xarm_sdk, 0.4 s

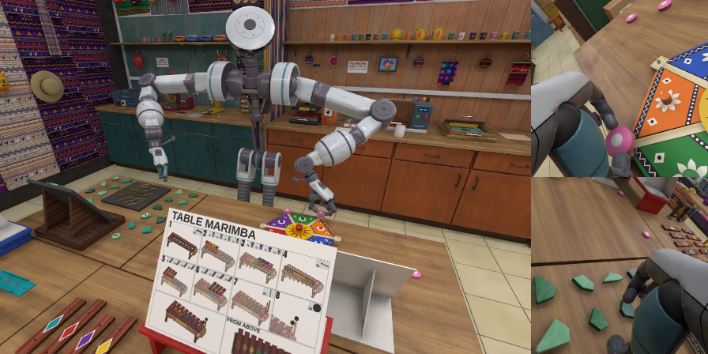R 422 -350 915, 1 0 -100, 74 67 0, 31, tips 24 22 136, 24 94 137, 9 54 93. L 329 483 832, 0 1 -100, -17 -99 -1, 20, tips 24 -30 134, 26 -85 135, 8 -56 79. Base. Camera 1439 609 1536, -85 -32 -43, -35 94 1
right.set_servo_cartesian([421.8, -349.8, 915.4, 179.8, 0.4, 132.3])
right.set_gripper_position(225)
right.move_thumb(23.8, 22.4, 135.7)
right.move_index(23.9, 94.0, 137.0)
right.move_middle(8.6, 54.5, 92.6)
left.set_servo_cartesian([328.9, 483.0, 832.3, -179.5, 0.2, -9.7])
left.set_gripper_position(142)
left.move_thumb(24.4, -29.9, 133.8)
left.move_index(26.0, -84.7, 134.9)
left.move_middle(8.5, -55.6, 78.7)
base.move(0.0, 0.0, 0.0)

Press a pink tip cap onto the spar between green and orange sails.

right.set_servo_cartesian([421.8, -349.6, 915.4, 179.8, 0.4, 132.3])
right.set_gripper_position(223)
right.move_thumb(24.3, 22.4, 135.8)
right.move_index(24.0, 93.4, 136.5)
right.move_middle(8.6, 54.6, 92.6)
left.set_servo_cartesian([328.5, 483.5, 826.8, -179.5, 0.2, -9.7])
left.set_gripper_position(34)
left.move_thumb(26.1, -46.3, 127.7)
left.move_index(28.4, -68.9, 128.4)
left.move_middle(8.5, -54.8, 79.3)
base.move(0.1, -0.1, 0.0)
